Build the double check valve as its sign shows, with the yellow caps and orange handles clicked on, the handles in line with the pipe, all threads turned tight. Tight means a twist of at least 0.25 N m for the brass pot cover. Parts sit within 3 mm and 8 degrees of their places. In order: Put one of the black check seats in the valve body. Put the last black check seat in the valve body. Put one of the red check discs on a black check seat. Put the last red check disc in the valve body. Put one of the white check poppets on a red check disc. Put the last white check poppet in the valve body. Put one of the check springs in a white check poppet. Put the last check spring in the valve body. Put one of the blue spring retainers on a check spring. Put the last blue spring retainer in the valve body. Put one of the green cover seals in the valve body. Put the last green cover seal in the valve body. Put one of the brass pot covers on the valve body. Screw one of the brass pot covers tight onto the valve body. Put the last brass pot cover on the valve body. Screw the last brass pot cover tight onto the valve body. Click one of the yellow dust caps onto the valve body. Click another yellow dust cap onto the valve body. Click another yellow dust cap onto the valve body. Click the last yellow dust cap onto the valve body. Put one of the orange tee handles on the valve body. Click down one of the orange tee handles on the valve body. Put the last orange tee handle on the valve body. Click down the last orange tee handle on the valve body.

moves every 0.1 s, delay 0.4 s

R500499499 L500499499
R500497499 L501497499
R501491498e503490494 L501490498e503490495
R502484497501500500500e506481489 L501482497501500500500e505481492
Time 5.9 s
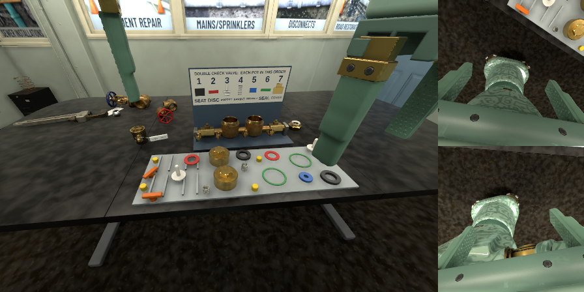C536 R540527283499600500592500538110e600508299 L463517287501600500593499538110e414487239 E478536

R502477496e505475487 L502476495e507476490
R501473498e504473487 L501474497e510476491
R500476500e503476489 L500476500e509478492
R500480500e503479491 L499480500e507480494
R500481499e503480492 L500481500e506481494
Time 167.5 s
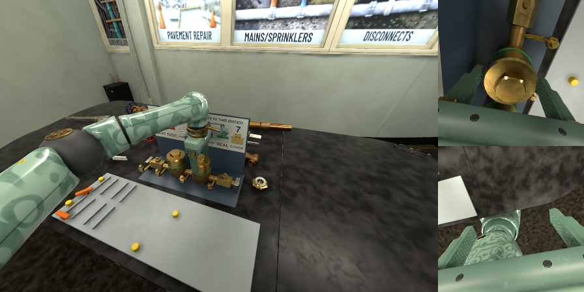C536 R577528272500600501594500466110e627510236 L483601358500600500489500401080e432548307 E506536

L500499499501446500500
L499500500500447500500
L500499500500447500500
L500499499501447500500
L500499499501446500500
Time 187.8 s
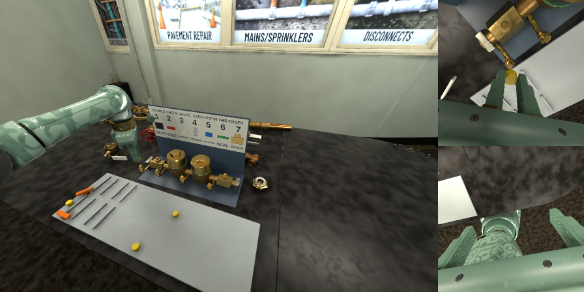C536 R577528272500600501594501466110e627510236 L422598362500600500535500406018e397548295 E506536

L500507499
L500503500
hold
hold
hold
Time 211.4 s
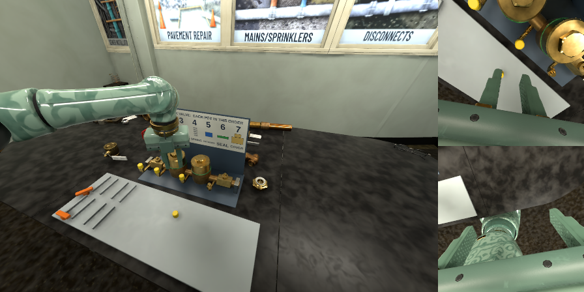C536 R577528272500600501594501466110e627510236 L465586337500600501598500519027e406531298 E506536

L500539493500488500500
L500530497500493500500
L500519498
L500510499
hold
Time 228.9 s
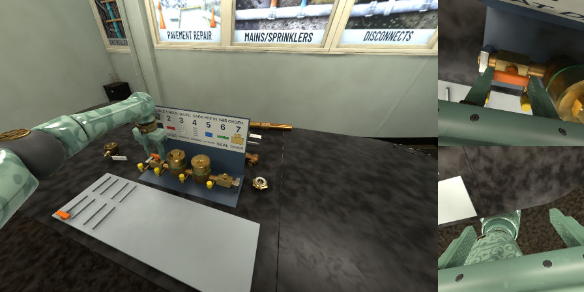C536 R577528272500600501594501466110e627510236 L435605373500600500595500468050e415547303 E506536

hold
hold
hold
L500496500
L500490500
L500489500
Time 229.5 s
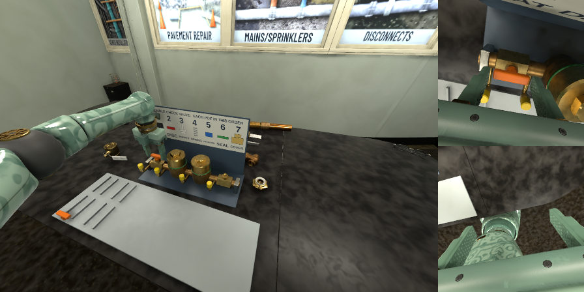C536 R577528272500600501594500466110e627510236 L435605373500600500595500468060e415547303 E506536

L500494499
hold
hold
L499499500500500500460
L500499500500500500460
L500500499500500500460
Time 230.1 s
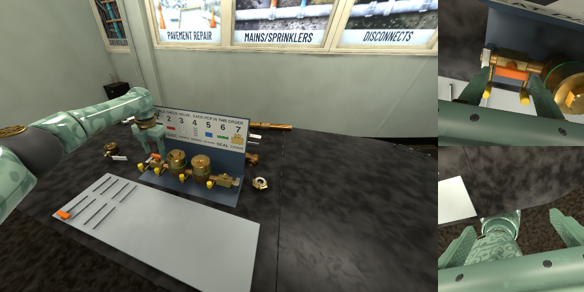C536 R577529272500600501594501466110e627510236 L435602373500600500595500468060e415546303 E506536

L500500499500500500485
hold
hold
hold
hold
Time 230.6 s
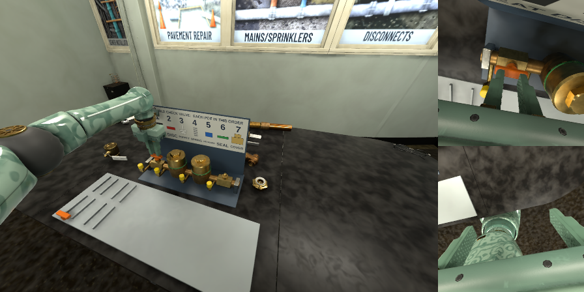C536 R577529272500600501594501466110e627510236 L435602373500600500595500468020e415546303 E506536

hold
L500503500
L500506499
L500504499
hold
hold
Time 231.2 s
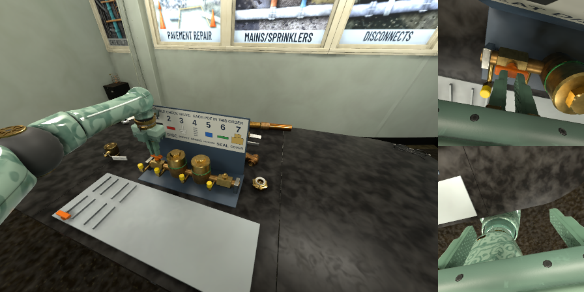C536 R577529272500600501594501466110e627510236 L435602373500600500595500468012e415546303 E506536

L499504500
L499507500
L499510500
L499512500
hold
L499513499
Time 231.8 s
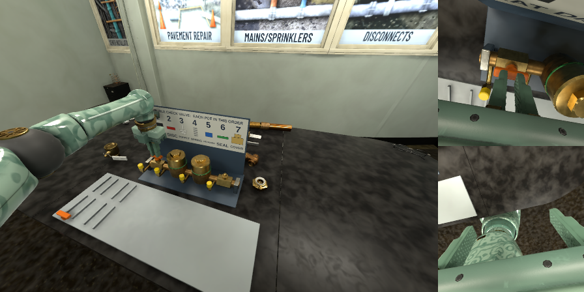C536 R577529272500600501594501466110e627510236 L435604373500600501595500468012e415547304 E506536

hold
hold
L499497499499500500540
L497481498499500500540
L490464492500500500540
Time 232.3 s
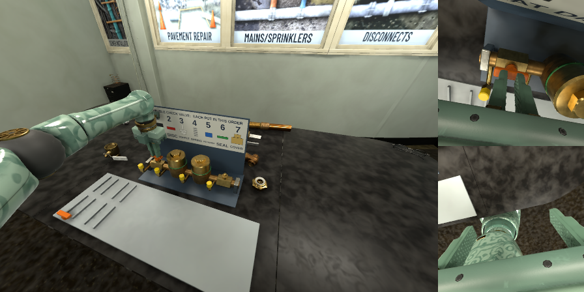C536 R577529272500600501594501466110e627510237 L435604374500600501595500468012e415547304 E506536

L483458483500500500512
L474469476
L466483471
L462494467
L462500465
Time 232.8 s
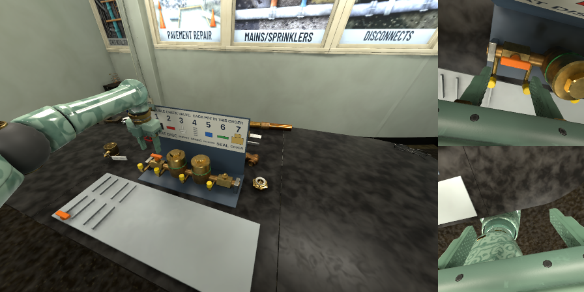C536 R577528272500600501594501466110e627510236 L432593370500600501595500468061e411543302 E506536

L461504464
L462507466e466501466
L462510466
L463511466
L463514466
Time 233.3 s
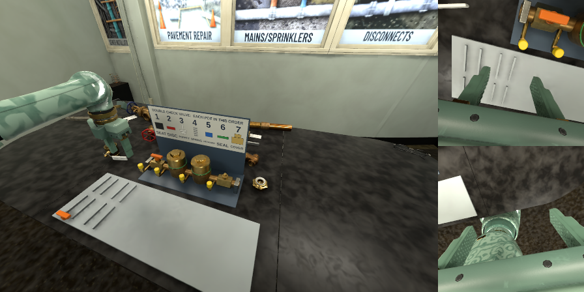C536 R577528272500600501594501466110e627510236 L413588354500600501595500468061e389539288 E506536

L464516468
L464518468
L466518469
L468520471
L473522475
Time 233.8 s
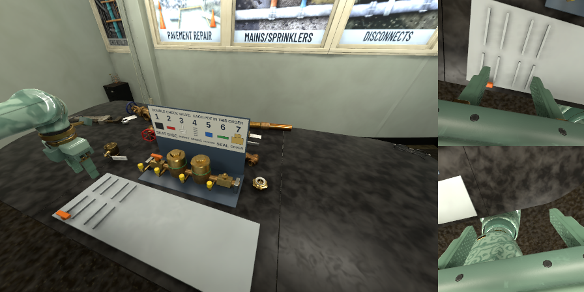C536 R577528272500600501594501466110e627510236 L393594335500600501595500468061e372542268 E506536

L482520483
L490516491
L496509496
hold
hold
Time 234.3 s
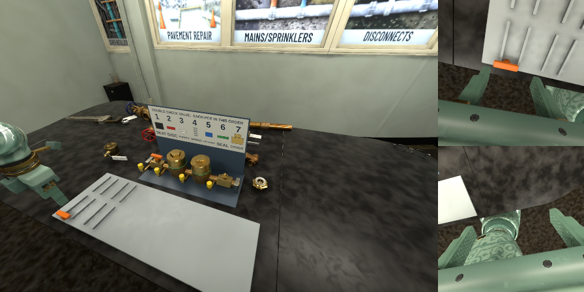C536 R577528272500600501594501466110e627510236 L376605320500600501595500468061e364546250 E506536

hold
L500513501
L499526501
L499526500
L500520499
L501514499
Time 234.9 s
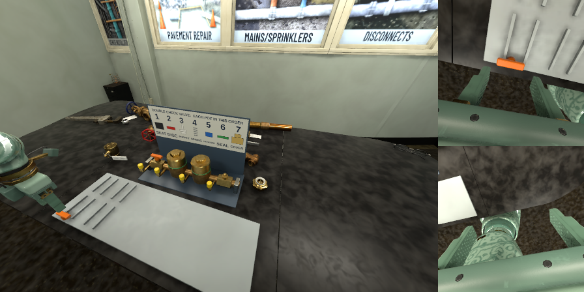C536 R577528272500600501594501466110e627510236 L374609319500600501595500468061e364547248 E506536

L500509499
L500504500
L500501500
hold
hold
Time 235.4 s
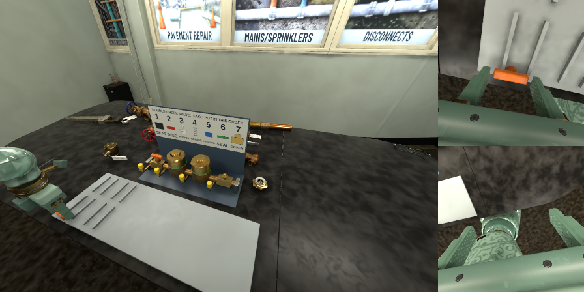C536 R577528272500600501594501466110e627510236 L374621319500600500595500468061e364548249 E506536

L500499499500500500477
hold
hold
hold
hold
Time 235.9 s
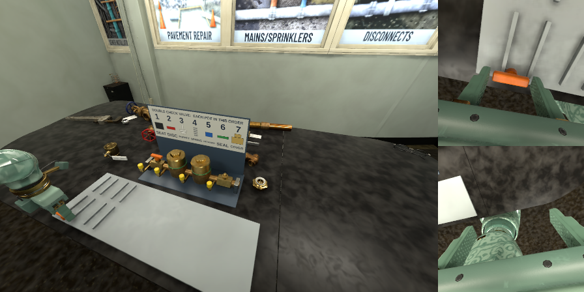C536 R577528272500600501594500466110e627510236 L374622319500600501595500468055e364548250 E506536

hold
L500484500
L502468501
L509458502
L516455504
L527460507
L537469509
L544477510e507492524
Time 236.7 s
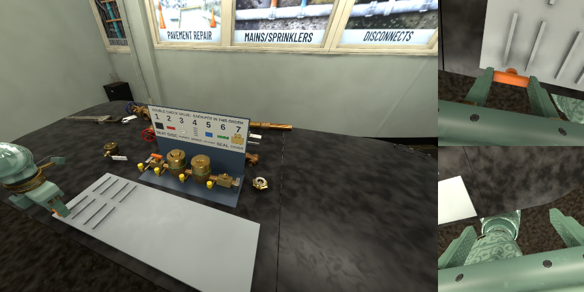C536 R577528272500600501594500466110e627510236 L374615319500600501595501468050e364547248 E506536

L548484511e510492527
L549487512
L549490511
L549489511
L550489512
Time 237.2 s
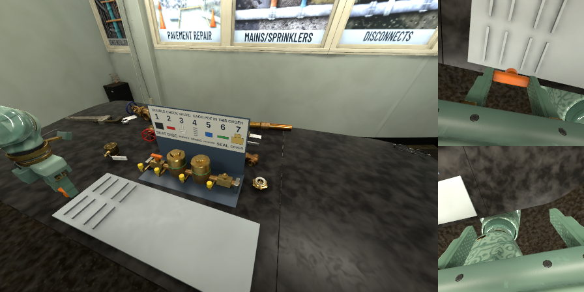C536 R577528272500600501594500466110e627510236 L391596323500600500595500468050e366544255 E506536

L549490511
L549490511
L549491511
L550493512
L549494512
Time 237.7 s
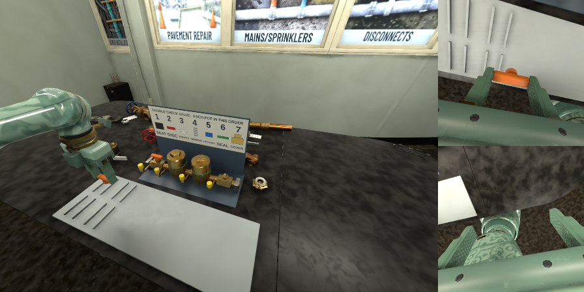C536 R577529272500600501594500466110e627510236 L418590330500600500595500468050e375541273 E506536

L550495511
L550497511501499500500
L550498512
L550499512
L549499512
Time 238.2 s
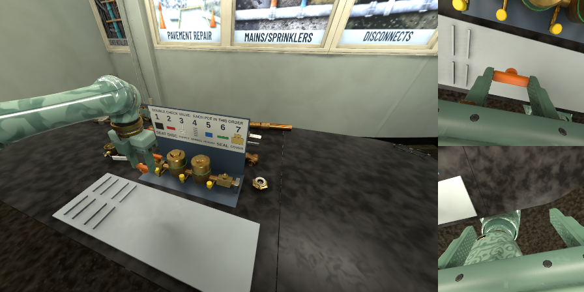C536 R577529272500600501594500466110e627510236 L446586336500600500595500468050e391536290 E506536

L549499512
L549499511
L550502512
L548506512
L542515510
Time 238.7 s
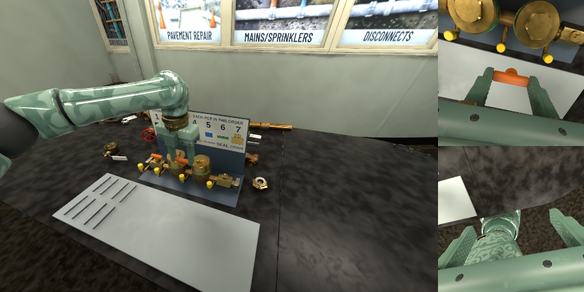C536 R577529272500600501594500466110e627510236 L474585343500600500595500469050e415533302 E506536

L533523508
L518523505
L507520502
L501511501
hold
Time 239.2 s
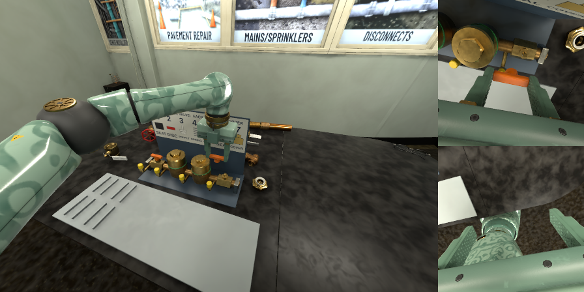C536 R577529272500600501594500466110e627510236 L501588349500600499595500469050e443536307 E506536

hold
L499509498
L499518497
L499518498
L499513499
